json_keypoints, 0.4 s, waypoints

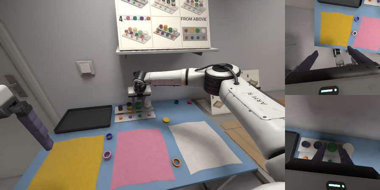R 687 -252 76, 49 -13 -86, -26 -96 0, 51. L 398 189 240, 0 0 -100, 0 -100 0, 128. Base. Head -25 32. Camera 151 -38 490, 77 -36 -53, -42 -91 0
{"right": {"points": [628.8, -236.3, 179.9, 696.4, -218.0, 76.3, 677.7, -286.2, 76.2]}, "left": {"points": [398.3, 189.1, 360.3, 398.5, 115.0, 240.3, 398.2, 263.0, 240.2]}, "base": [0.0, 0.0, 0.000], "head": [-0.434, 0.558]}

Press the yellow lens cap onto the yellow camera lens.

{"right": {"points": [628.8, -236.2, 187.4, 696.4, -217.8, 83.7, 677.7, -286.1, 83.6]}, "left": {"points": [398.2, 189.1, 360.2, 398.4, 115.0, 240.2, 398.1, 263.0, 240.1]}, "base": [-0.1, 0.0, 0.000], "head": [-0.432, 0.561]}
